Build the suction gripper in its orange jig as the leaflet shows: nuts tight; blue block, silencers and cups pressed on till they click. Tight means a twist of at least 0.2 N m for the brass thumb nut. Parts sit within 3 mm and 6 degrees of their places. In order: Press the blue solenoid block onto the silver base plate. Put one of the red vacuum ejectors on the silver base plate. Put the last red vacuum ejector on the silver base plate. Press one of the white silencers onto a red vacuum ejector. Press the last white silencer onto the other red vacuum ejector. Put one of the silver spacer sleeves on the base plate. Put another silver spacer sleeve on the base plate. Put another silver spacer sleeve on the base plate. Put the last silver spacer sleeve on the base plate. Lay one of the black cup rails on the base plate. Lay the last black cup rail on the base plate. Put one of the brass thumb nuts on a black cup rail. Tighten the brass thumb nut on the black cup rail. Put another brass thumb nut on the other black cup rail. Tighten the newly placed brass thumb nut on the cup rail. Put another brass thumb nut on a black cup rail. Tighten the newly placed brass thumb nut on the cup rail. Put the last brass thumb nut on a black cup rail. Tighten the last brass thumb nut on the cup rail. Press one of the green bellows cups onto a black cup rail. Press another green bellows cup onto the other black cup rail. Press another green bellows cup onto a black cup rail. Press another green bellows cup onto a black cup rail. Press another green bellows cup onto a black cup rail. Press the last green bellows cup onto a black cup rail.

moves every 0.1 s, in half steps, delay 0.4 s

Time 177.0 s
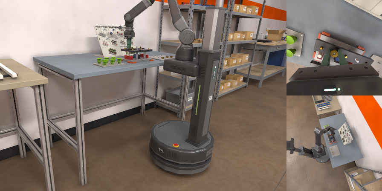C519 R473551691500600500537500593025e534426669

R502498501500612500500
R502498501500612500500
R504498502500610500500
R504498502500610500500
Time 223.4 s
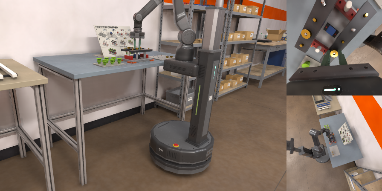C519 R490550673500600500598500482024e547420662

R502498501500618500500
R502498501500620500500
R502498501500620500500
R502498501500618500500
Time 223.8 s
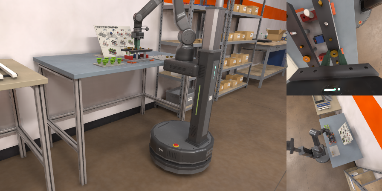C519 R490550673500600500548500412024e547420662

R502498501500618500500
R502498501500620500500
R502498501500620500500
R502498501500618500500
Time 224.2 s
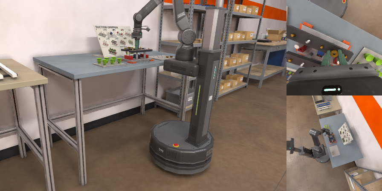C519 R490551673500600500461500408024e547420662

R502498501500618500500
R502500501500620500500
R502500501500620500500
R502500501502618501500
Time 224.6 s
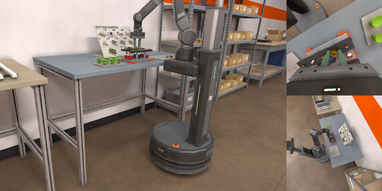C519 R490551673501600500404500473024e547420662

R502500501502618501500
R502498501500610500500
R502498501500570500500
hold
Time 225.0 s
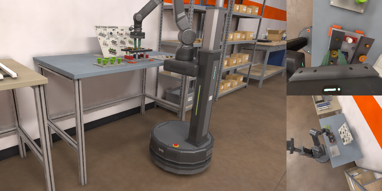C519 R490551673501600500419501558024e547420662

hold
hold
R502500501499500502510
hold
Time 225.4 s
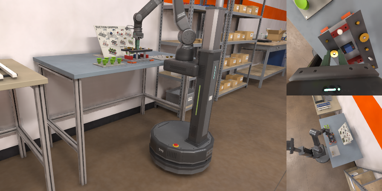C519 R490551673501600500469500595023e547420662

hold
hold
hold
hold
R502498501500474500500
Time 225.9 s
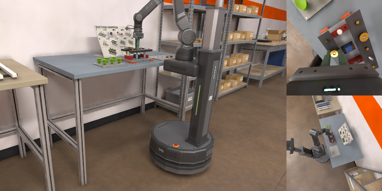C519 R490551673500600500470500595023e547420662

R502498501500426500500
R500498500502392501500
R500498500502382501500
R502498501500382500500
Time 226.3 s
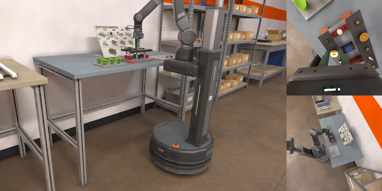C519 R490551673500600500469500595033e547420662

R502500501500382500500
R502500501500382500500
R502498501500380500500
R502498501500380500500
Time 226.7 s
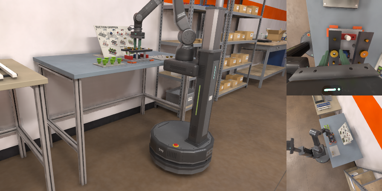C519 R490551673500600500415500553033e547420662

R502500501500382500500
R502500501500382500500
R502498501500380500500
R502498501500380500500
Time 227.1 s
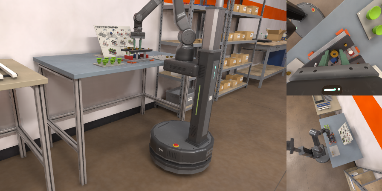C519 R490551673500600500405500467033e547420662

R502498501500382500500
R502500501502382501500
R500500500502382501500
R503498499500380500500
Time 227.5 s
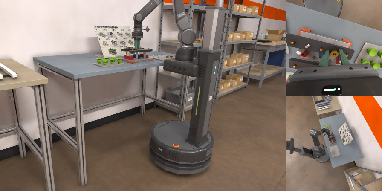C519 R490551673500600500467500406033e547420662

R502498501500380500500
R502498501500382500500
R502500501500382500500
R502500501500380500500
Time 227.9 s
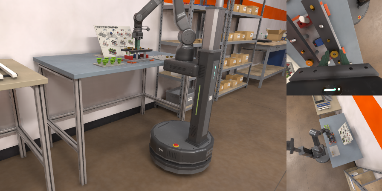C519 R490551673500600500552500415033e547420662

R502498501502380501500
R502498501502382501500
R502498501500382500500
R502500501500382500500
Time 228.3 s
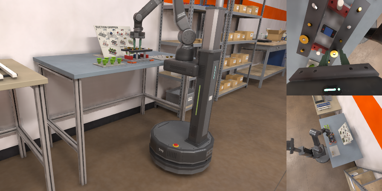C519 R490550673500600500599500488033e547420662

R502500501500382500500
R502498501500408500500
R500498500500454500500
hold
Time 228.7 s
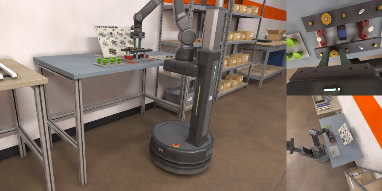C519 R490550673500600500572500570033e547420662

hold
hold
R502500501500500500467
hold
